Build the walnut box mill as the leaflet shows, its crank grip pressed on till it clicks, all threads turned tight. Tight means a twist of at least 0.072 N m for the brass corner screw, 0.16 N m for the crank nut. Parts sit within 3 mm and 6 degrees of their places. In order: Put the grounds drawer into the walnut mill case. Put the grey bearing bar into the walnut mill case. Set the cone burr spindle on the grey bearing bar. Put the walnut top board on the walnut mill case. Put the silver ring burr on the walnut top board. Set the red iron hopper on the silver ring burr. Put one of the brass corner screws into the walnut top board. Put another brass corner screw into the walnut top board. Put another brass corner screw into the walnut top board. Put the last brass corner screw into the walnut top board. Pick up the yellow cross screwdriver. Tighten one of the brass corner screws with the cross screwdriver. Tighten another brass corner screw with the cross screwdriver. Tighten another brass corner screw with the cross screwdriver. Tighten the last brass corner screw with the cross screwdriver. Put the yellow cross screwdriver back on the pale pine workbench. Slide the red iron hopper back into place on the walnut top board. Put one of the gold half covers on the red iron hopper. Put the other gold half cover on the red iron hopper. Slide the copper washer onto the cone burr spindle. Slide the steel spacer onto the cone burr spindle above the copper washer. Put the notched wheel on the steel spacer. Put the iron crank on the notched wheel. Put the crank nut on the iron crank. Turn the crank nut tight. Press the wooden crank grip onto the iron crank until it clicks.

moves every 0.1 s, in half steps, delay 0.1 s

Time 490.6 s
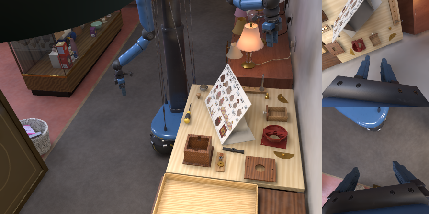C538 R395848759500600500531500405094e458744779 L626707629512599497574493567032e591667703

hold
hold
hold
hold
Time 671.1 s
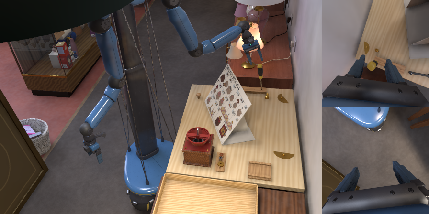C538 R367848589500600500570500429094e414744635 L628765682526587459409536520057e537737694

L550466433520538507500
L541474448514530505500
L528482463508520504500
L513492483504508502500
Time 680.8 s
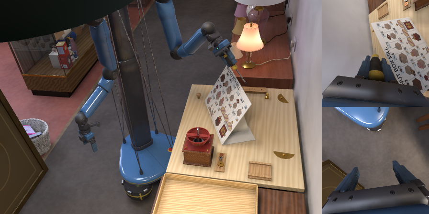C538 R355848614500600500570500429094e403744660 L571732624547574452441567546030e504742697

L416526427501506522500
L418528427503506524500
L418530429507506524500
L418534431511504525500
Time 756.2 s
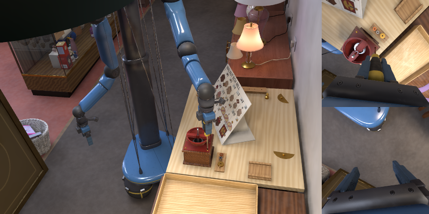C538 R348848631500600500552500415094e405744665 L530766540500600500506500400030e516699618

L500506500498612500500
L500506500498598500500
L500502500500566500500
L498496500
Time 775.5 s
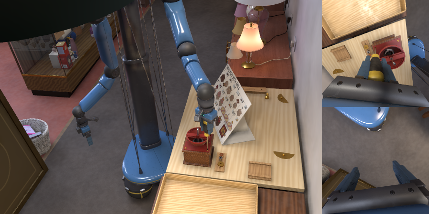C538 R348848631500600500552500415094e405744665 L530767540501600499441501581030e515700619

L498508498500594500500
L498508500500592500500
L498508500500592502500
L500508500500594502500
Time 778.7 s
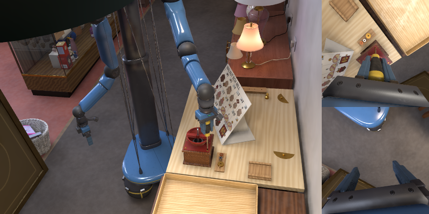C538 R348848631500600500552500415094e405744665 L530767540501600500409501459030e515699618

L498496498498496500500
L498494498498464502500
L500494498498428502500
L500498500498404502500
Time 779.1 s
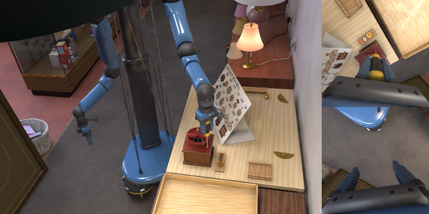C538 R348848631500600500552500414094e405744665 L529766540500600499423500436030e515700619

L500500502500390500500
L500502502500384500500
L500502500500382502500
L500502500500382502500
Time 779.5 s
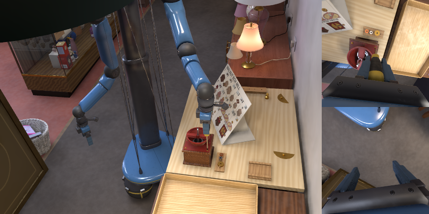C538 R348848631500600500552500415094e405744665 L529766540500600499499499400030e515700619

L500500500500382500500
L500500502500382500500
L500500502500382502500
L500500500500382502500
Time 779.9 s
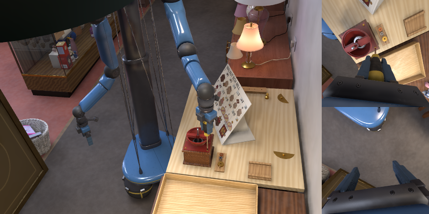C538 R348848631500600500552500415094e405744665 L530766540500600499578499437030e515700619

L500500500500382500500
L500500500500382500500
L498500500500382502500
L500500500498382502500
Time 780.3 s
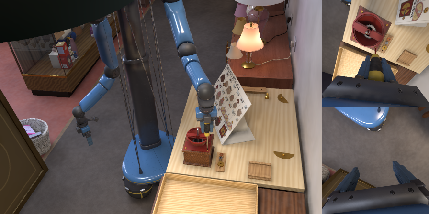C538 R348848631500600500552500415094e405744665 L529766540500600500598500522030e515700619

L500500502500384500500
L500500502500382500500
L500500500500382500500
L500502500500382502500
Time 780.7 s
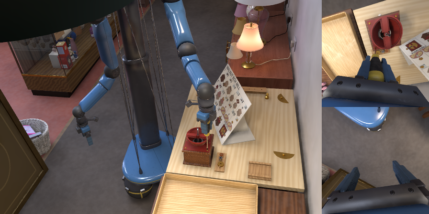C538 R348848631500600500552500415094e405744665 L530766540500600500544500590030e515700619

L500500500498384500500
L500500500498394500500
L498502500500412500500
L500508502500448500500
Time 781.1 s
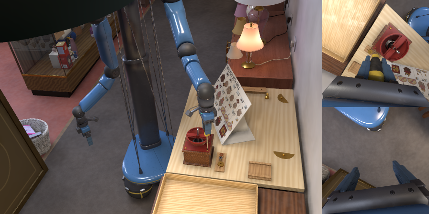C538 R348848631500600500552500415094e405744665 L529766540500600499467501594030e515700619

L500512502
L498510500
hold
hold
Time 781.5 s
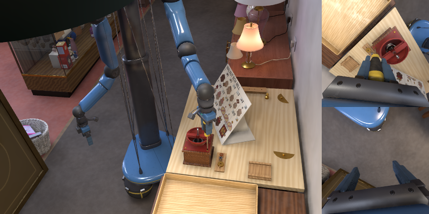C538 R348848631500600500552500415094e405744665 L530767540501600499460501592030e515700619

hold
L500508500500538502500
L500508500500576502500
L498508500500590502500
L498508500500588500500
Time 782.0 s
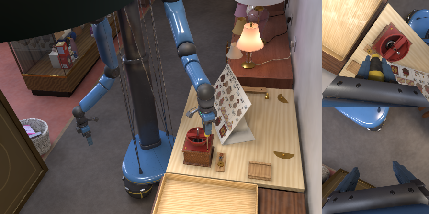C538 R348848631500600500552500415094e405744665 L530767540501600499494501600030e515700619

L498508500500568500500
L498508500500546502500
L500502500500498500500
hold
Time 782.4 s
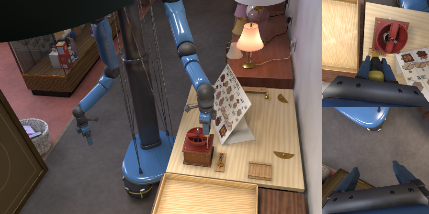C538 R348848631500600500552500415094e405744665 L530767540501600499532500595030e515700619

L500502498500494500500
hold
L500502500
hold
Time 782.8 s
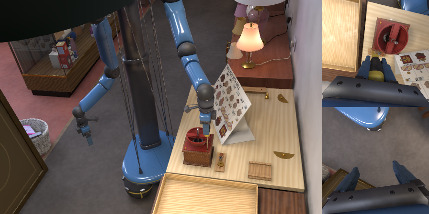C538 R348848631500600500552500415094e405744665 L529767540501600499525500597030e515700619

L500492500
L502482502500498500500
L514482510500476500500
L530488521500446502500
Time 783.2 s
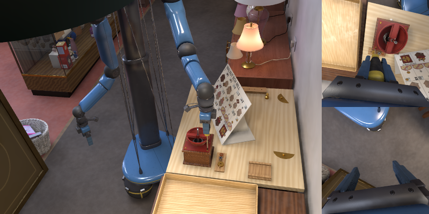C538 R348848631500600500552500415094e405744665 L530764540501600499523500597030e516702620

L543490545498424502500
L551490570498414502500
L534498589500408502500
L508506598502402502500
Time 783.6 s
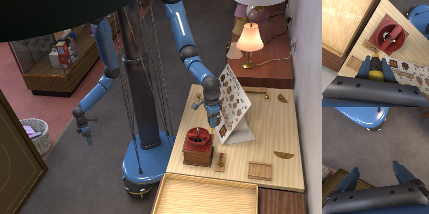C538 R348848631500600500552500415094e405744665 L539762552500600498465502593030e519715632

L489510583502412502500
L481510552502430502500
L486506525502456500500
hold
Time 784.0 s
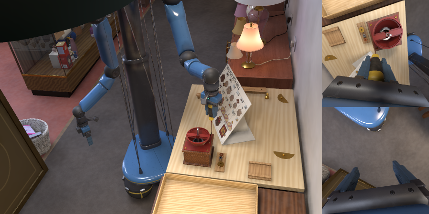C538 R348848631500600500552500415094e405744665 L537764567500600499418500557030e517725642

hold
L500502500
hold
L498502502
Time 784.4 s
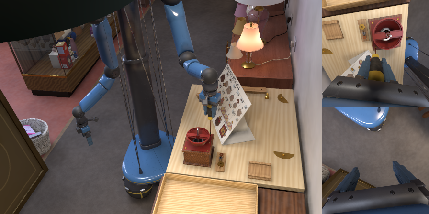C538 R348848631500600500552500415094e405744665 L537764567500600500416500555030e517725642

L498506502
L500512502
L500516500
L500512500500522500500
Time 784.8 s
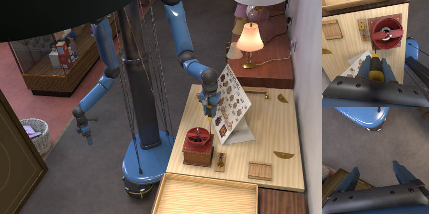C538 R348848631500600500552500415094e405744665 L537766568500600500416500555030e516726643

L500508500500558500500
L500508502500590500500
L500508502500608500500
L500508500500616500500
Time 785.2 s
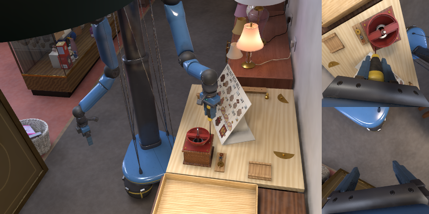C538 R348848631500600500552500415094e405744665 L537766568500600499453501588030e516726643

L500508500502618500500
L500508500500620500500
L500508502500620500500
L500508502500618498500
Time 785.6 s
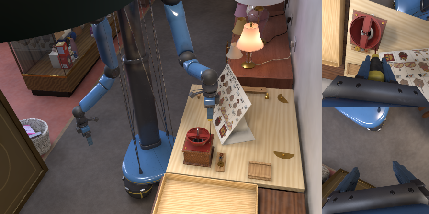C538 R348848631500600500552500415094e405744665 L537766567500600499539501592030e517726643

L500508502500618498500
L500508500502620498500
L500506500502620498500
L502506502500618498500
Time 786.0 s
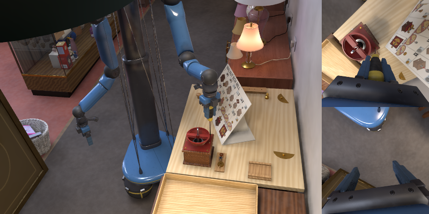C538 R348848631500600500552500415094e405744665 L537766567500600499596500527030e516726643

L502506502500618500500
L502506500502618498500
L500506500500620498500
L500508502500620498500
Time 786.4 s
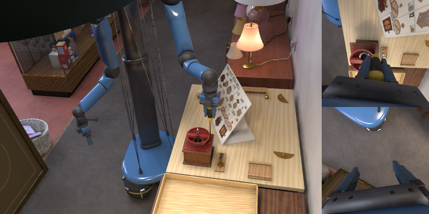C538 R348848631500600500552500415094e405744665 L537766567500600499581500442030e517726643

L500508500500618498500
L502508500500618498500
L502508500500618498500
L502508500500610498500
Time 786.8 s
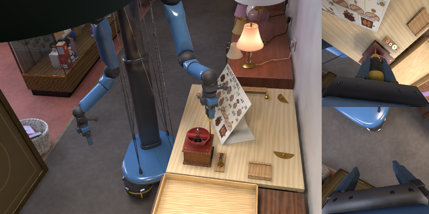C538 R348848631500600500552500415094e405744665 L537766568500600499505499400030e517726643

L502508500500600498500
L502502500500568500500
L502496500500530500500
L500494500500484500500
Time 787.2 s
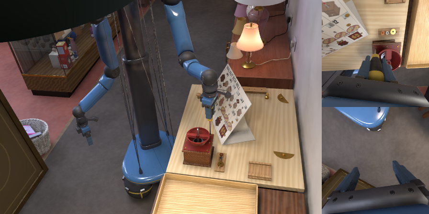C538 R348848631500600500552500415094e405744665 L537766568500600500447499415030e517726643

L500496500500442500500
L498498502500410500500
L498498502500392500500
L500500500500386500500
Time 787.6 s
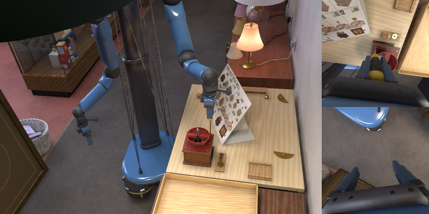C538 R348848631500600500552500415094e405744665 L537765568500600499494499400030e516726643

L500502500500384500500
L500502500500384502500
L500500500500382502500
L500500500500382500500
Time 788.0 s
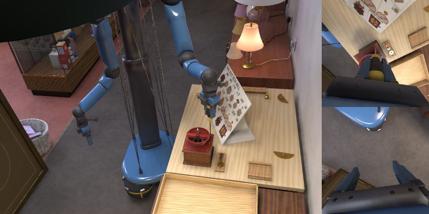C538 R348848631500600500552500415094e405744665 L537765568500600499573500432030e516726643

L500500500500382500500
L500500500500382502500
L500500500500382502500
L500500500500382500500
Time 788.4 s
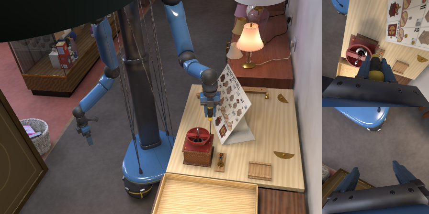C538 R348848631500600500552500415094e405744665 L537765567500600499599500515030e517725643

L500502500500382500500
L500502502500382502500
L500500502500382502500
L500500500500382500500
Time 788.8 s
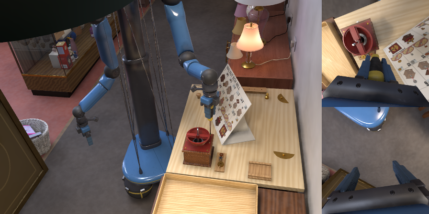C538 R348848631500600500552500415094e405744665 L537765568500600500550500587030e517726643

L500500500500382500500
L498500500500384500500
L500500500500382500500
L500500500500390500500
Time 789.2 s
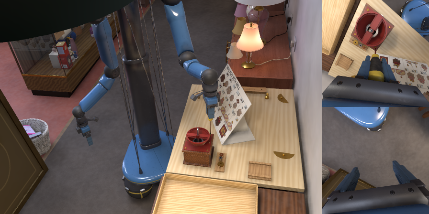C538 R348848631500600500552500415094e405744665 L537765567500600500464500593030e516725643

L500500500498402500500
L500504500498434500500
L500512502500472500500
L500512502
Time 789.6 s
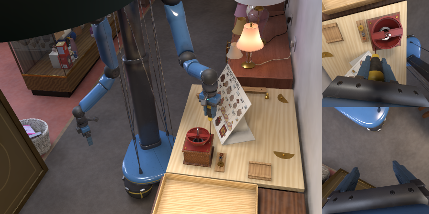C538 R348848631500600500552500415094e405744665 L537766567500600499417501555030e516726643

L500506500500498500500
hold
hold
L500506500500538500500
